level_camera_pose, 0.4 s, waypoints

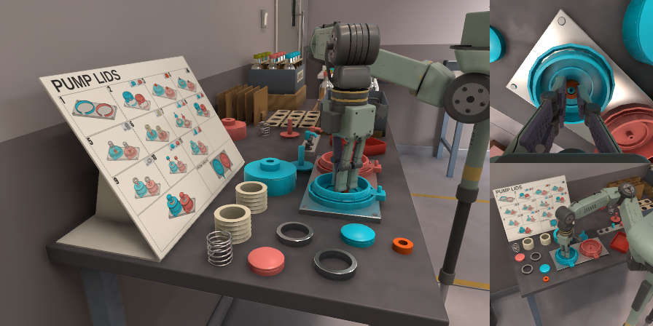R 181 270 619, -1 100 0, -40 0 92, 14. Base. Camera 315, -1 35 94, 100 2 0
R545567405499600500460500592014 B500500500

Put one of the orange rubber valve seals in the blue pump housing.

R545566405500600500460500591014
